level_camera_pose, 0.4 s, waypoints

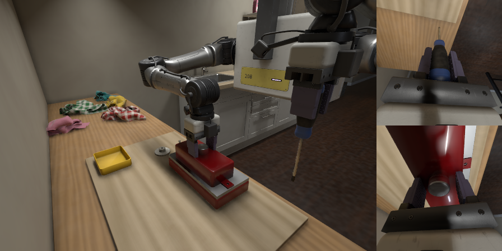R 33 299 514, 0 100 0, 82 0 57, 58. L 206 110 317, 0 100 0, 82 0 57, 29. Base. Camera 427, -1 40 92, 100 3 0
R508575378500600500582500557058 L551527329500600500582500557029 B500500500

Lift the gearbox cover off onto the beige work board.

R508575378500600500582500557018 L551527329500600500582500557000
